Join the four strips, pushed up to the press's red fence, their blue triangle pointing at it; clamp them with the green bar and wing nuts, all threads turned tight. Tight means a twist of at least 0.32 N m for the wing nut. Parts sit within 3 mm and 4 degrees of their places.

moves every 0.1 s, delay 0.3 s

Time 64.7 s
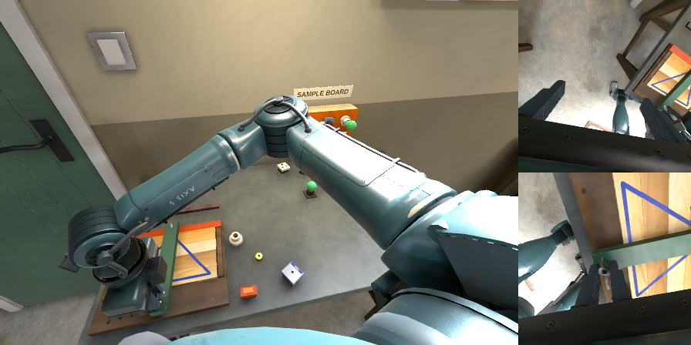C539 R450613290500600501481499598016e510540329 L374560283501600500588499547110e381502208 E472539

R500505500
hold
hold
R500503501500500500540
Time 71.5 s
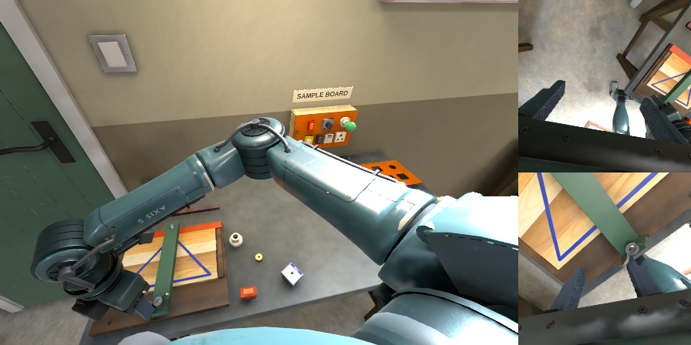C539 R438617288501600500595499470060e502546323 L374561283501600500588500547110e380503208 E472539

R500500502
hold
R500499501
R499496500
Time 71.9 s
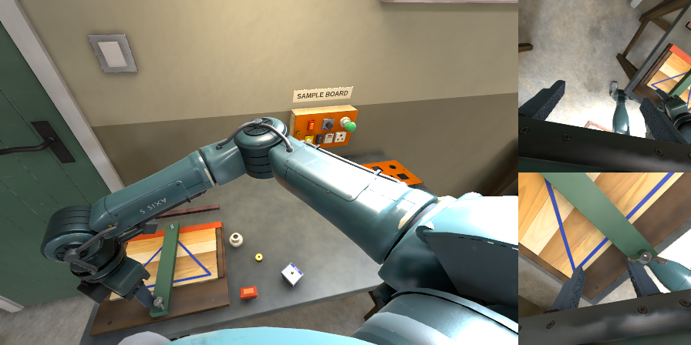C539 R436617294501600500592499462060e503547324 L374561283501600500588499547110e381503208 E472539

R499491500
R499485498
R502481500500500500500
R513481507499505500500
R527483516497510501500
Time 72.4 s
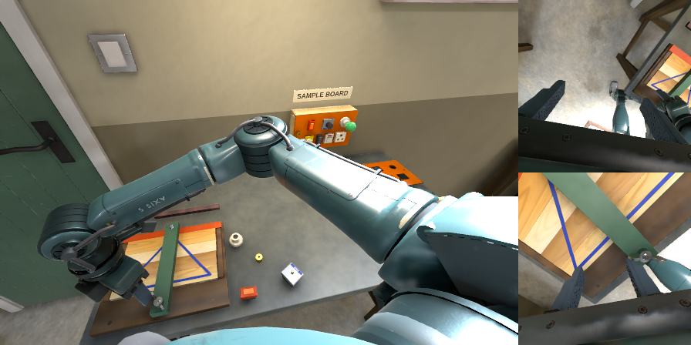C539 R436616294500600500592500462060e503545324 L374561283501600500588499547110e381503208 E472539

R539489523496513502500
R544494526496515502500
R546497527496516502500
R547499528496516503500
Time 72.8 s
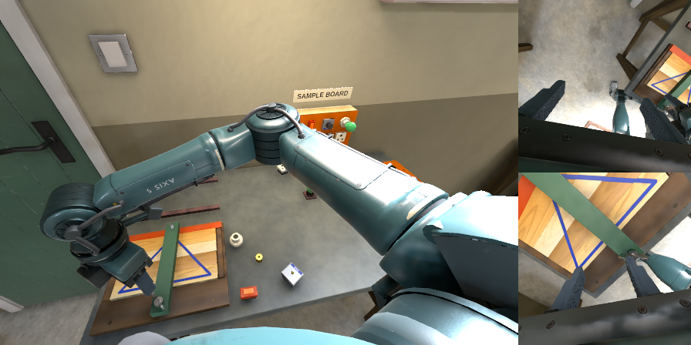C539 R442608297500600498589500455060e510541328 L374561283501600500588499547110e381503208 E472539

R547500528496516503500
R546500528496516503500
R546500528497517503500
R546500528497517503500e563499494 Le501500500
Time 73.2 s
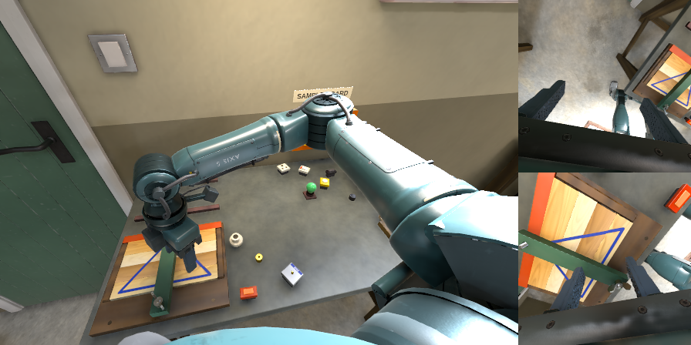C539 R462606308494600493577500436060e535541337 L374561283501600500588499547110e381503208 E472539

R547500528497516503500e562500488
R546499529497516504500e560502483
R546500529498516504500e557503479
R546500529498516504500e553502475
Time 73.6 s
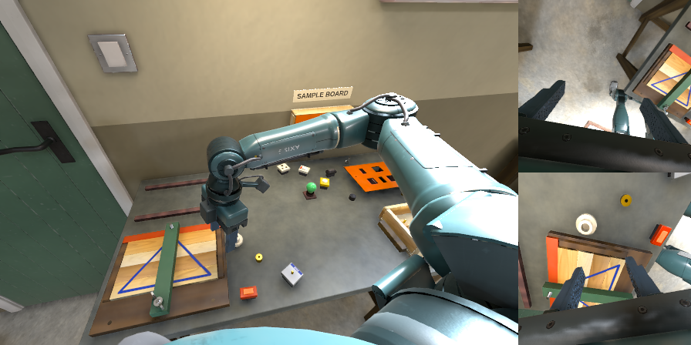C539 R482606320486599491558500418060e563541337 L374561282501600500588499547110e381502208 E472539

R546500529498516504500e549502471
R546499530498517504500e544501469
R546500530499517504500
R546500530499516504500
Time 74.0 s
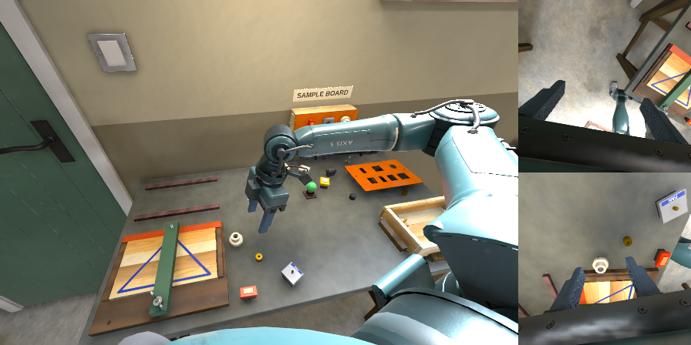C539 R502605333478597492537500407060e588542328 L374560282501600500588499547110e381502208 E472539

R546500530500516505500
R546499530500517505500
R547499530500517504500
R547500531500516504500
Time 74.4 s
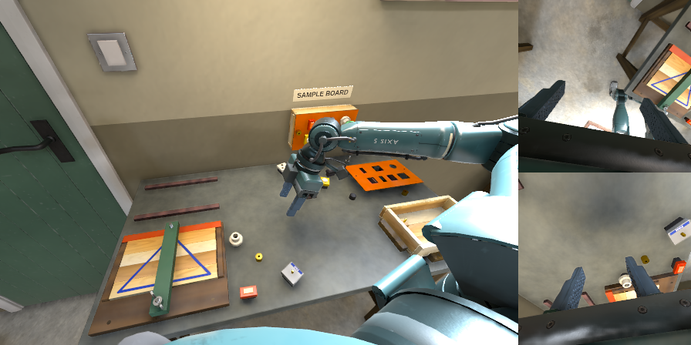C539 R523605345470595496512500401060e605543314 L374560283501600500588499547110e381502208 E472539

R546500531501516505500
R546500530501516505500
R547500530502516504500
R547499531502517504500
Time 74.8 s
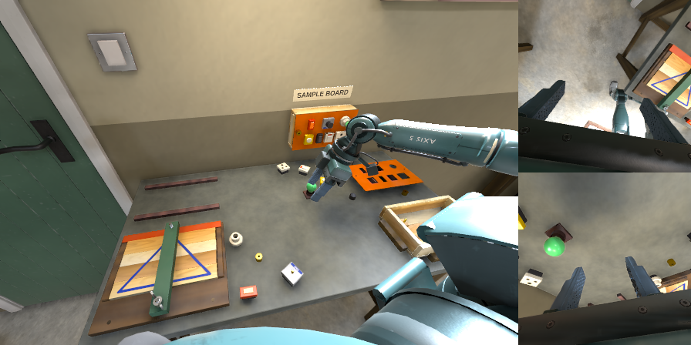C539 R544604358463593504487500401060e614543302 L374560283501600500588499547110e381502208 E472539

R547499532502517504500
R547500531502516504500
R547500531503516504500e500503499
R547499531503517504500
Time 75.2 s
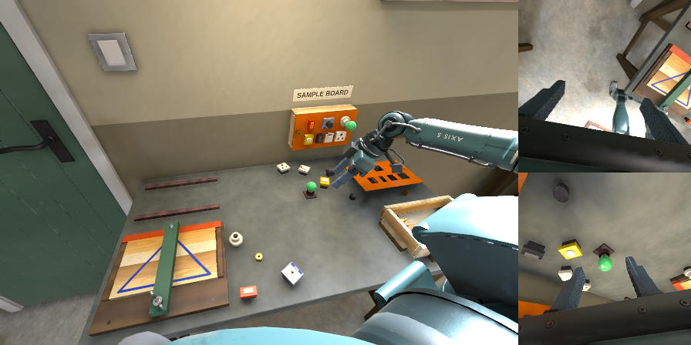C539 R564604371459590516463500407060e618542296 L374560283501600500588499547110e381502208 E472539

R547500531503517504500
R546501530503516503500
R540504525503513502500
R530504520503510502500
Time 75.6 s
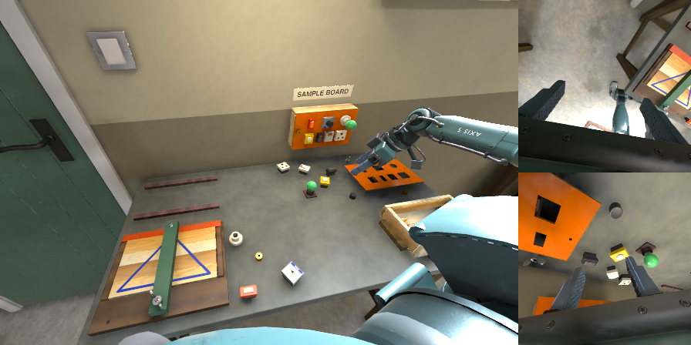C539 R585603385459586530442500419060e618542296 L374559283501600500588499547110e381502208 E472539

R516503511501506501500
hold
R500500500
hold
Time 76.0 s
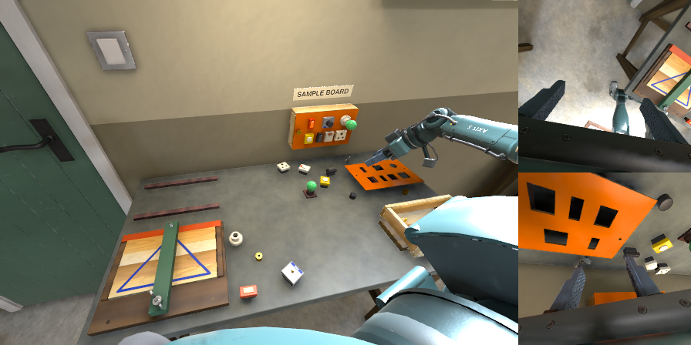C539 R601604395462583540428500431060e616543300 L374559283501600500588499547110e381502208 E472539

hold
hold
B502498500
B508491500
B517483500
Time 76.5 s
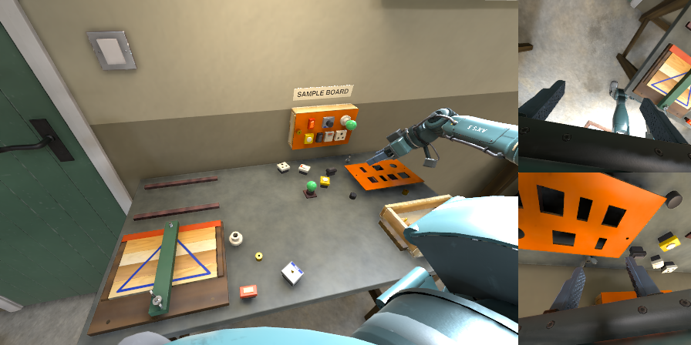C539 R603604396463583542425500433060e615543301 L374559283501600500588499547110e381502208 E472539

B524476500
B526475499
B522478499
B515485500
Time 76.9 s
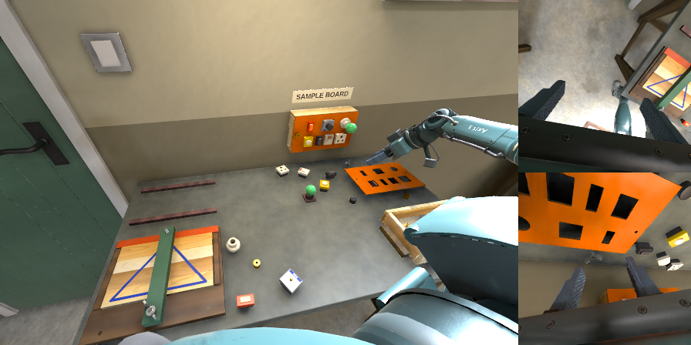C539 R603604396463583542425500433060e615543299 L374559283501600500588499547110e380502206 E472539

hold
hold
hold
hold
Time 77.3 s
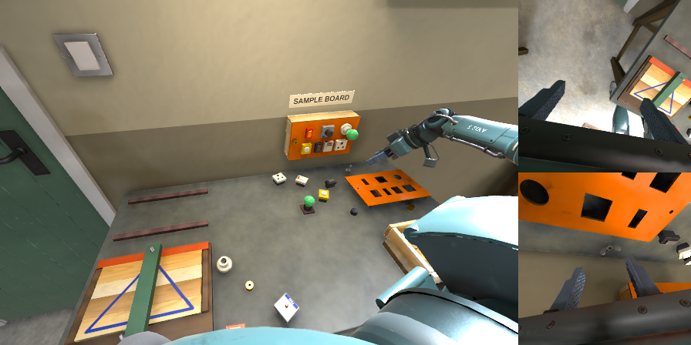C539 R603605396463583541426500433060e615543300 L374559282501600499588500547110e381502207 E472539

hold
hold
hold
R495506504500499500500
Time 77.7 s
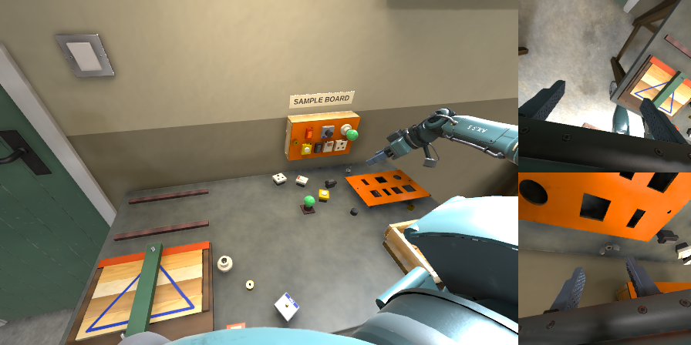C539 R603604396463583542425500433060e615543301 L374559283501600500588499547110e381502208 E472539

R490513508500498500500
R485519511500497500500
R483522512500497500500
R484521512500497500500
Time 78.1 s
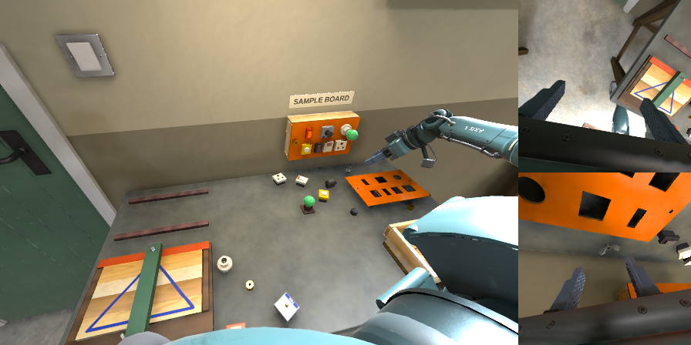C539 R602606398462583541426500433060e615543302 L374559283501600500588499547110e381502208 E472539

R488517510500497500500
R494510505
R498503501
hold
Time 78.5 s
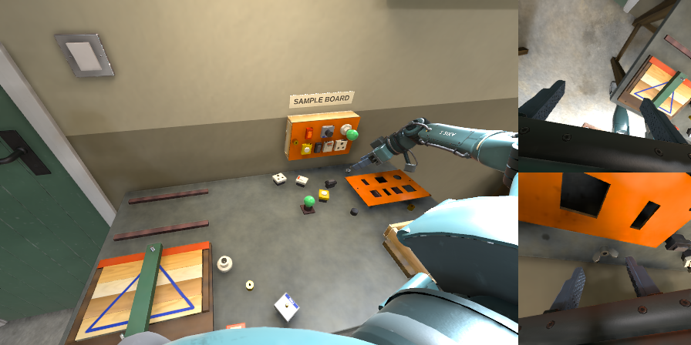C539 R595615402460583539429500429060e609546309 L374559283501600500588499547110e381502208 E472539

hold
R497507504
R493514508
R491518509
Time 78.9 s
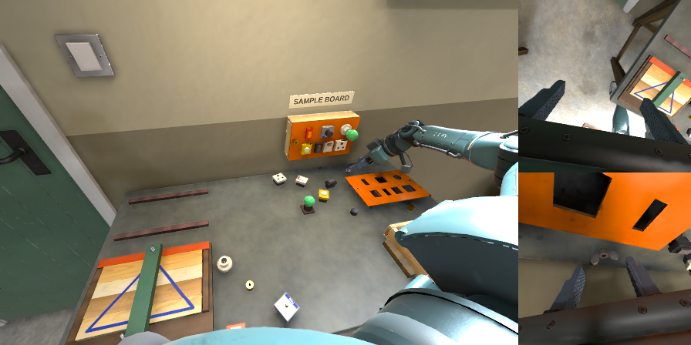C539 R594616403460583539430500429060e607547311 L374559283501600500588499547110e381502208 E472539

R492516508
R494512505
R497507503
R499503502
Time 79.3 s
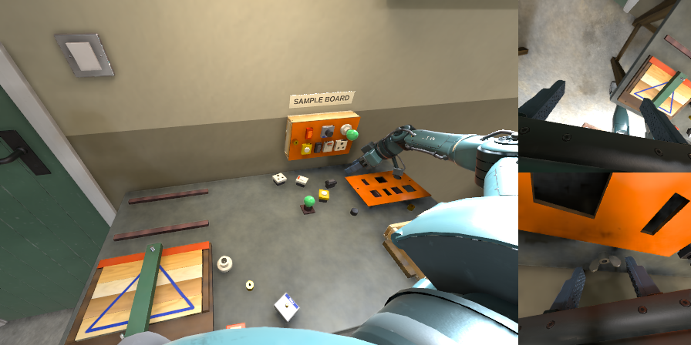C539 R592621406460583539430500428060e604550315 L374559283501600500588499547110e381502208 E472539

hold
hold
R500500500500500500460
R500500500500500500460
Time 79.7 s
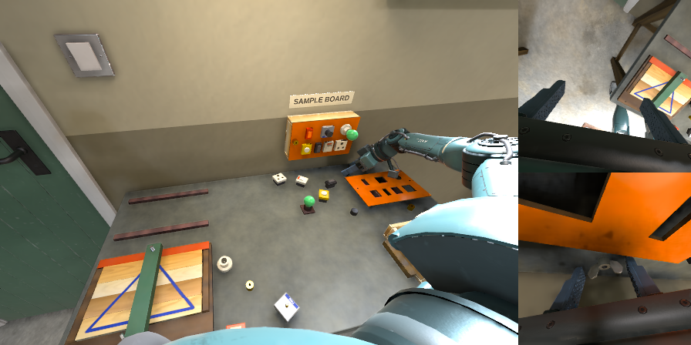C539 R590625408460583539430500429060e601552317 L374559283501600500588499547110e381502208 E472539

R500500500500500500460
R499500500500500500460
R500500500500500500490
R500500500500500500490
R500500500500500500490
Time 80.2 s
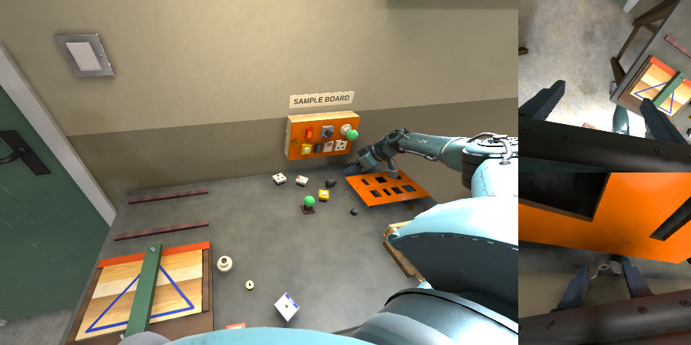C539 R590625408460583539430500429048e601552317 L374559283501600500588499547110e381502208 E472539

hold
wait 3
R503494497
R507486493
R513476488
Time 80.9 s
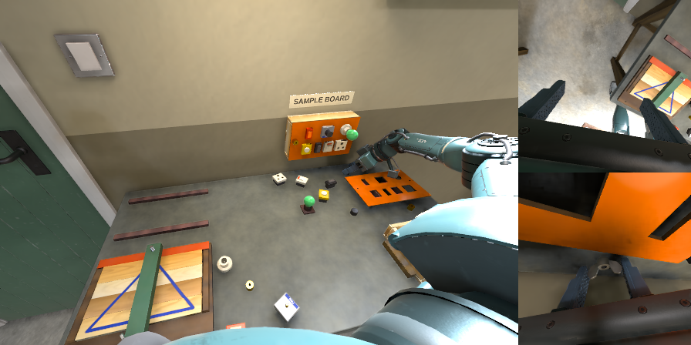C539 R590625408460583539430500429047e601552317 L374559283501600500588499547110e381502208 E472539

R518469482
R521464475
R521464469
R515473460
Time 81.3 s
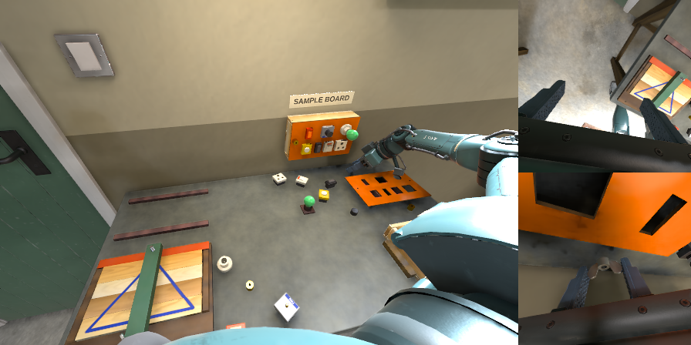C539 R593619405460583539430500429047e606549313 L374559283501600500588499547110e381502208 E472539

R506484454500499500500
R492494451500492500500e519493459
R478499452500484500500e512496468
R466501456499479501500e507497477
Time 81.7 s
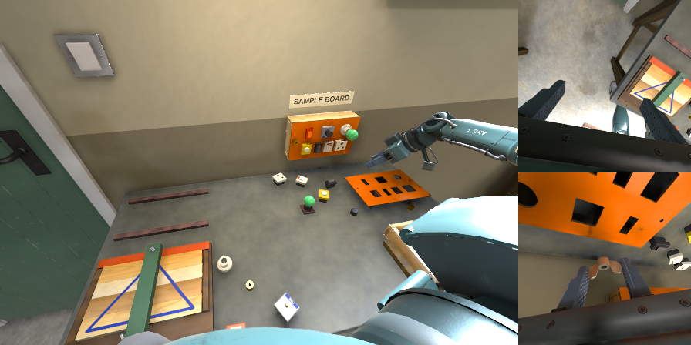C539 R601605391460583540430500429047e617542297 L374559283501600500588499547110e381502208 E472539

R459501459499478501500e505498483
R454500465500478500500e502500492
R451500469500479500500e500501500
R450501473499480500500
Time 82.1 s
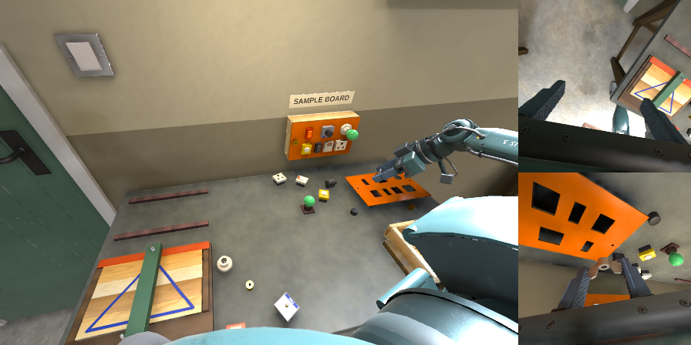C539 R593603371454583531445501417047e623539281 L374559283501600500588499547110e381502208 E472539

R449500476499480501500
R448500478500480501500
R448500481500481500500
R448501482500481500500
